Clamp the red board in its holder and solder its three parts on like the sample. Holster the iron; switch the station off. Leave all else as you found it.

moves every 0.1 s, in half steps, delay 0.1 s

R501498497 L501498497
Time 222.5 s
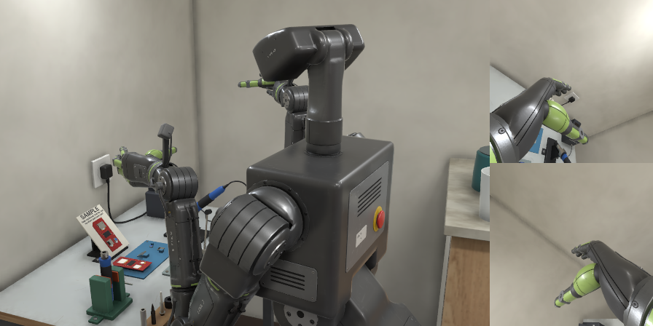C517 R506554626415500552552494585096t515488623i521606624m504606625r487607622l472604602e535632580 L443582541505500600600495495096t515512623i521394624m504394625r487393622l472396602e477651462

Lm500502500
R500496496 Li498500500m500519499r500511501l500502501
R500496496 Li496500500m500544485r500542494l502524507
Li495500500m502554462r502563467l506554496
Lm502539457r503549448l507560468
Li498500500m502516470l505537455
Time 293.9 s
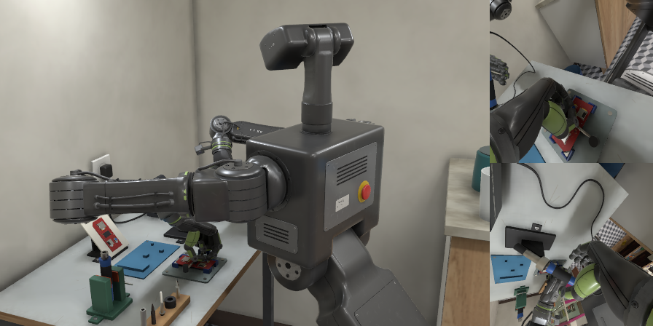C517 R475630602463531413559580504065t515507624i521587626m504587625r488587622l472590609e553605636 L475659556509599490417502445000t517465606i519446609m507456568r490459560l479459554e419589484

hold
hold
L503500497
hold
hold
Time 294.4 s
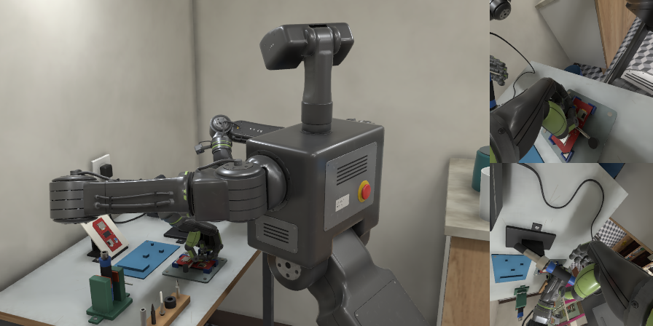C517 R475630602463532413559581504065t515507624i521587626m504587625r488587622l472590609e553605636 L476659556509599490417502445000t517465606i519446608m507456568r490459560l479459554e419589485

Lt501498499
Lt500499500i500501500
Lt500501500i500499500
Lt500503500i500497500
Lt500505501i499495500
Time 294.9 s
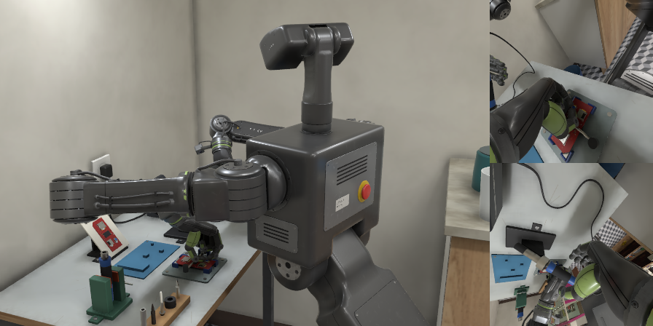C517 R475630602463531413559581504065t515507624i521587626m504587625r488587622l472590609e553605636 L476659556509599490417502445000t517465606i519446608m507456568r490459560l479459554e419589484

Lt500503500
hold
Li500497501
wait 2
R492502479 L500482500i499498500
R480508460499500498500 L497464499501498502500t500502500i499494500m500500502r500500502l500501501
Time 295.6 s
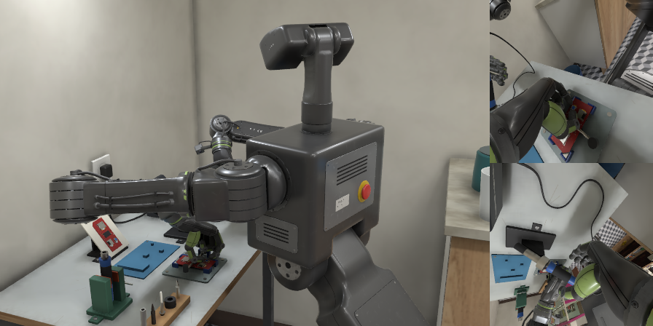C517 R475630602463532413559581504065t515507624i521587626m504587625r488587622l472590609e553605636 L476659556509599490417502445006t517469606i518440608m507456568r490459560l479459554e419589484

R473512446500498496500 L486456491503488501500t500501500i499496500m500501504r500501503l500502503
R468512439500498496500 L469462482502478499500t500504500i499494499m500501505l500501504
R471510442 L446474471499466498500r500501503
R477510451499500498500 L428484463499456498500t500505500i500495500m499500502r500500502
R483510462 L428490463500454500500t499505500r500500502l500500502e513486407
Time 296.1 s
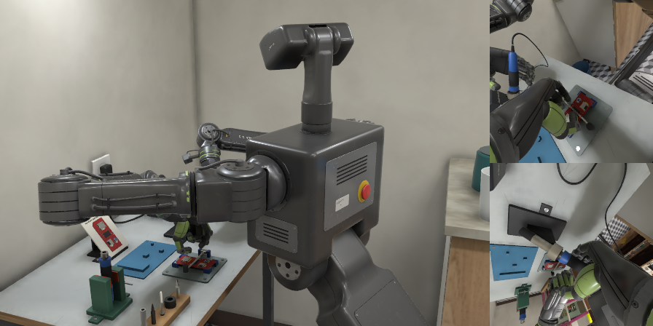C517 R468634588465532412561579505065t515507624i521587626m504587625r488587622l472590609e544608633 L466650552511599492429502429013t517473606i517433607m507457573r490460564l478461558e419584473

R489508472 L436492467500456500500t499505500i499496500m500500501e517486421
R497502486500500500500 L450492476500466500500i499497500r500500501
R500500496 L468496482500478500500
L484496493501490502500
hold
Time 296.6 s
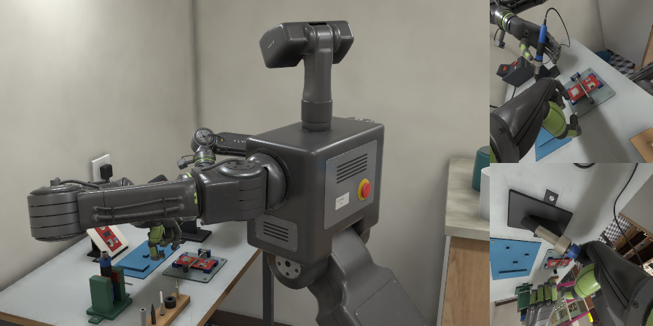C517 R465635582465532412562578504065t515507624i521587626m504587625r488587622l472590609e541609631 L451648545514599496455503411021t517478606i517428608m506457574r490460566l478461560e423582454

hold
R503498501
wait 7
Rt505502501i500504499m500501500
Rt529517500i501518497m500511501r499504500
Rt551542487i503531491m500528500r499516499l498506498
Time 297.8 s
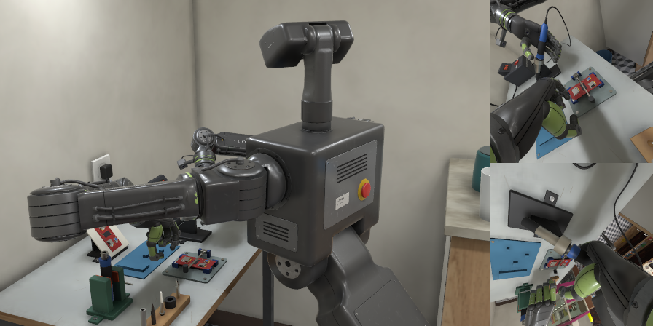C517 R465635583465532412562578504065t516507625i521588625m504587625r488587622l472590609e541609631 L451648545513599496455503411021t517478606i517428608m506457574r490460566l478461560e423582453

Rt549564469i505545478m500548490r497535493l493520489
Rt519572456i504535478m500547481r496548479l490526483
Rt489557462i502519485m500533479r496537478l491524481
Rt478543473i501506494m500516487l494514487
Rt484531483i500497503m500505496r499505495l498506494
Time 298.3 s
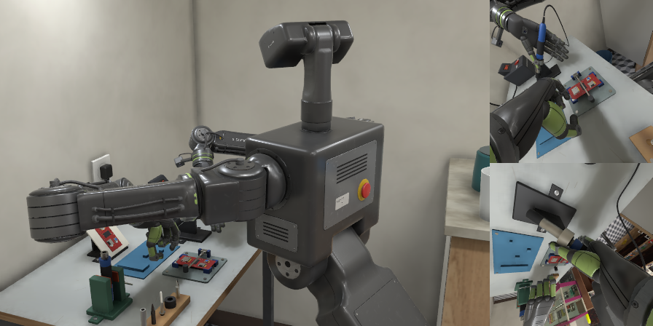C517 R464633581468531411559581507061t581567595i526639602m504646610r483638604l463614595e539608630 L451648544513599497455503411021t517478606i517428608m506457574r490460566l478461560e423582453

Rt482522492i498455520m500480514r500491508l499500500
Rt473514502i496413502m501423519r503445523l502478512
Rt464503508i496413460m501395480r507403497l511436508
Rt459496508i497452445m501421443r507412454l516423474
Rt469499502i499489464m501469444r509455442l512449453 L504496500
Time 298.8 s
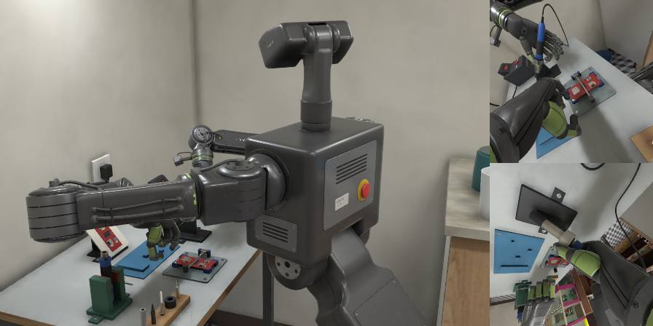C517 R464634582468533411559581508000t566568601i522553601m505571620r482581620l466588605e540608630 L451649545513599496455503411021t517478606i517428608m506457574r490460566l478461560e423582454

Rt483499497i499500488r502493464l507485459
Rt496498499i499501493m500502495r499501487l503500483
Rt499498499i500502494m500501496r499500497l501501494
Rt501499500i500503494r499500497l500500498
R503496503i500503494r500501497l501501498
